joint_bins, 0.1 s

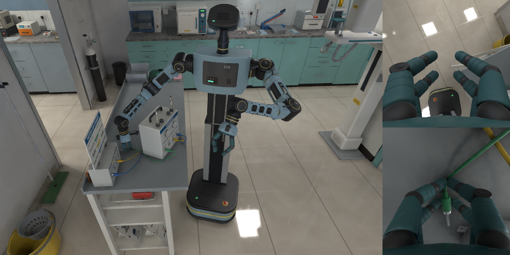R joints -13 47 8 67 53 -69 -55, 298 -566 866, -1 1 -100, 85 52 0, 0, tips 19 -6 132, 19 9 132, -19 16 131, -19 -16 131. L joints 59 34 -58 108 -133 80 -36, 557 68 1200, 53 -24 -81, -17 -97 17, 25, tips 19 21 131, 19 -21 131, -19 -21 131, -19 20 132. Torso joints 915. Base. Camera 1362 124 1928, -78 -18 -60, -22 97 -1

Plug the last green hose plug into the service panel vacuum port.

128 128 128 128 128 128 128 1 128 128 128 128 127 128 128 128 128 128 128 128 128 128 128 128 128 128 128 57 128 128 128 128 128 128 128 128 128 128 128 128 128 128 128 128
